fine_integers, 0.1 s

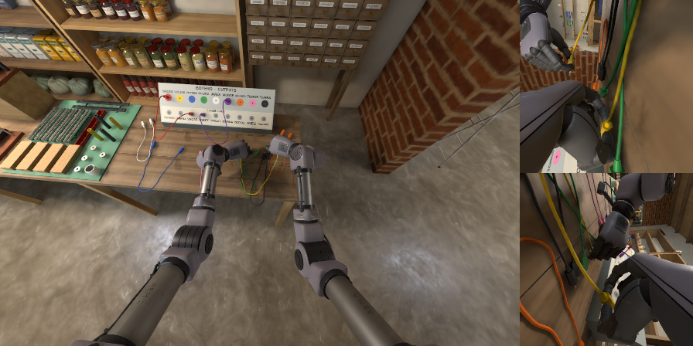R 695 -76 893, 74 1 -67, 10 99 13, 2, tips 14 34 108, 22 57 109, 5 45 62, -12 43 56, -28 41 51. L 721 83 825, 74 -9 -66, -1 99 -15, 5, tips 15 -32 109, 22 -60 110, 5 -44 74, -11 -40 66, -27 -38 59. Base. Head 0 63. Camera 223 0 1538, 46 0 -89, 0 -100 0
69530,-7612,89347,1892,22957,986,217,1427,3383,10832,2180,5708,10865,500,4491,6239,-1179,4298,5555,-2791,4094,5083,72111,8286,82498,-906,22986,-1611,453,1534,-3244,10866,2207,-6031,10976,500,-4362,7385,-1129,-3999,6610,-2704,-3757,5947,0,0,0,-13,10985

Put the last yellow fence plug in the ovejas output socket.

69529,-7611,89347,1905,22978,1004,0,1615,4143,10604,2080,4904,10363,500,4417,6294,-1165,4282,5563,-2761,4055,5026,72010,8390,82296,-897,22996,-1578,0,1634,-3644,10566,2207,-5431,10676,500,-4362,7285,-1129,-3999,6510,-2704,-3757,5847,6,10,1,-11,10986
